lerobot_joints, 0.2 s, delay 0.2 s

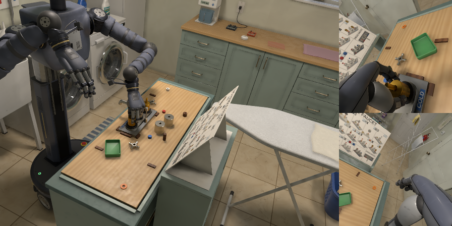R joints 83 57 -44 107 -110 103 -142, 529 -306 1258, 0 0 -100, 100 0 0, 96, tips 15 -12 123, 21 106 124, 4 106 125, -13 107 122, -28 104 102. L joints 63 29 -81 105 40 -65 48, 522 9 935, -1 0 -100, -85 53 1, 32, tips 20 -24 124, 23 -71 125, 6 -71 124, -10 -43 56, -22 -42 51. Torso joints 761. Base. Camera 1193 -857 1774, -39 72 -58, 83 55 12
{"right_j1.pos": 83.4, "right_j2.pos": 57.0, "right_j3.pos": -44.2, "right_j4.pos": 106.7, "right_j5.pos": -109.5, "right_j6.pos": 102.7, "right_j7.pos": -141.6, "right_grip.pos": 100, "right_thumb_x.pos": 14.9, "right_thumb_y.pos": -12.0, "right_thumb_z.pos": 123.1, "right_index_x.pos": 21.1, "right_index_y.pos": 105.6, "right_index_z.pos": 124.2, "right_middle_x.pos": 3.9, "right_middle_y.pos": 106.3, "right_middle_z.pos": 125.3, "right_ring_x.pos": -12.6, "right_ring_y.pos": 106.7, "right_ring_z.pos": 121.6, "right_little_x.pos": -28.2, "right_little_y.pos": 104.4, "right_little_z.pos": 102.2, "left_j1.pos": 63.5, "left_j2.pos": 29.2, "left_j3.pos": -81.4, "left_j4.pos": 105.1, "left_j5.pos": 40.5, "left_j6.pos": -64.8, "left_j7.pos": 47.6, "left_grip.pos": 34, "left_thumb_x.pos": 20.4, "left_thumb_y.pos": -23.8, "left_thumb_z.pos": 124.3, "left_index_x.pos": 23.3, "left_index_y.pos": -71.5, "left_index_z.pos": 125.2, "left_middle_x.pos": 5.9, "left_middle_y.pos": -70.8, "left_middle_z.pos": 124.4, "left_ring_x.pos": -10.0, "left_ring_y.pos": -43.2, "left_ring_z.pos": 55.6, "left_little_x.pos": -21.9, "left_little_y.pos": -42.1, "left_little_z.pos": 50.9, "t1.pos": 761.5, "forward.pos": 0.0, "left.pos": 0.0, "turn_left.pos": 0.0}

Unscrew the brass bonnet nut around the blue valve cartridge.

{"right_j1.pos": 83.4, "right_j2.pos": 57.0, "right_j3.pos": -44.2, "right_j4.pos": 106.8, "right_j5.pos": -109.5, "right_j6.pos": 102.8, "right_j7.pos": -141.6, "right_grip.pos": 100, "right_thumb_x.pos": 14.9, "right_thumb_y.pos": -12.0, "right_thumb_z.pos": 123.1, "right_index_x.pos": 21.1, "right_index_y.pos": 105.6, "right_index_z.pos": 124.3, "right_middle_x.pos": 3.9, "right_middle_y.pos": 106.3, "right_middle_z.pos": 125.3, "right_ring_x.pos": -12.6, "right_ring_y.pos": 106.7, "right_ring_z.pos": 121.6, "right_little_x.pos": -28.2, "right_little_y.pos": 104.3, "right_little_z.pos": 102.2, "left_j1.pos": 58.1, "left_j2.pos": 17.2, "left_j3.pos": -77.3, "left_j4.pos": 102.8, "left_j5.pos": 23.4, "left_j6.pos": -97.1, "left_j7.pos": 85.5, "left_grip.pos": 18, "left_thumb_x.pos": 18.7, "left_thumb_y.pos": -37.5, "left_thumb_z.pos": 121.3, "left_index_x.pos": 22.3, "left_index_y.pos": -64.2, "left_index_z.pos": 124.1, "left_middle_x.pos": 5.9, "left_middle_y.pos": -63.7, "left_middle_z.pos": 122.3, "left_ring_x.pos": -10.4, "left_ring_y.pos": -42.8, "left_ring_z.pos": 55.7, "left_little_x.pos": -21.5, "left_little_y.pos": -42.0, "left_little_z.pos": 51.1, "t1.pos": 761.6, "forward.pos": 0.0, "left.pos": 0.0, "turn_left.pos": 0.0}
